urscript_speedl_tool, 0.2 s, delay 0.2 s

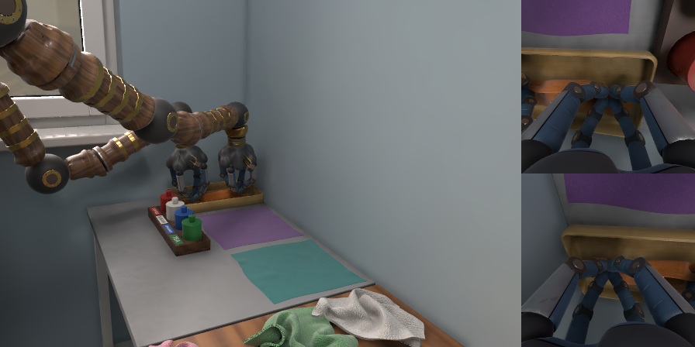R -61 516 1485, 3 96 27, -95 -5 30, 6, tips 0 -13 179, 11 -2 178, -1 13 178, -12 2 178. L -211 525 1419, 12 99 11, -30 14 -94, 8, tips 0 15 177, 13 1 177, -1 -13 177, -13 0 177. Base. Camera 1341, 1 30 96, 100 -3 0

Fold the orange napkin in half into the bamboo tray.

speedl(in_tool([-0.025, 0.014, -0.040, -0.09, -0.08, 0.02]), a=5) # right
rq_move(255) # right
set_thumb([0.000, 0.000, 0.000]) # right
set_index([0.000, 0.000, 0.000]) # right
set_middle([0.000, 0.000, 0.000]) # right
set_ring([0.000, 0.000, 0.000]) # right
speedl(in_tool([-0.006, -0.016, -0.035, 0.07, -0.05, -0.03]), a=5) # left
rq_move(255) # left
set_thumb([0.000, 0.000, 0.000]) # left
set_index([0.000, 0.000, 0.000]) # left
set_middle([0.000, 0.000, 0.000]) # left
set_ring([0.000, 0.000, 0.000]) # left
set_base([0.000, 0.000, 0.00])
